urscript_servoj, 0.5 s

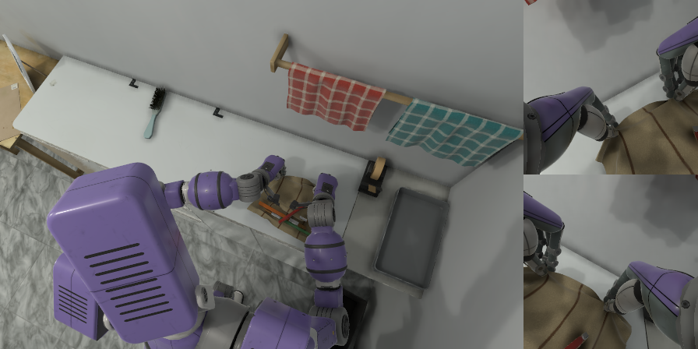R joints 31 22 -22 106 11 -63 31, 527 -142 866, 16 14 -98, 99 -1 17, 0, tips 14 40 125, 20 52 126, 4 50 125, -12 47 122. L joints 61 24 -69 98 6 -67 74, 528 -4 866, 17 -15 -98, -99 2 -17, 0, tips 14 -40 125, 22 -51 126, 4 -50 125, -12 -47 122. Torso joints 484. Base. Camera 144 -190 1965, 30 21 -93, 39 -92 -8
servoj([0.5483, 0.3850, -0.3784, 1.8428, 0.1946, -1.0981, 0.5347]) # right
rq_move(255) # right
set_thumb([0.014, 0.040, 0.125]) # right
set_index([0.020, 0.052, 0.126]) # right
set_middle([0.004, 0.050, 0.125]) # right
set_ring([-0.012, 0.047, 0.122]) # right
servoj([1.0674, 0.4157, -1.2119, 1.7117, 0.1101, -1.1729, 1.2841]) # left
rq_move(255) # left
set_thumb([0.014, -0.040, 0.125]) # left
set_index([0.022, -0.051, 0.126]) # left
set_middle([0.004, -0.050, 0.125]) # left
set_ring([-0.012, -0.047, 0.122]) # left
set_torso([0.484])
set_base([0.000, 0.000, 0.0000])

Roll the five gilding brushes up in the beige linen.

servoj([0.6218, 0.3489, -0.4028, 1.6541, 0.2323, -1.0502, 0.4943]) # right
rq_move(254) # right
set_thumb([0.017, 0.061, 0.117]) # right
set_index([0.020, 0.039, 0.121]) # right
set_middle([0.005, 0.046, 0.123]) # right
servoj([1.0797, 0.3568, -1.2058, 1.5174, 0.1806, -1.0631, 1.2306]) # left
rq_move(254) # left
set_thumb([0.015, -0.051, 0.122]) # left
set_index([0.021, -0.045, 0.124]) # left
set_middle([0.004, -0.048, 0.124]) # left
set_base([0.000, 0.000, -0.0001])
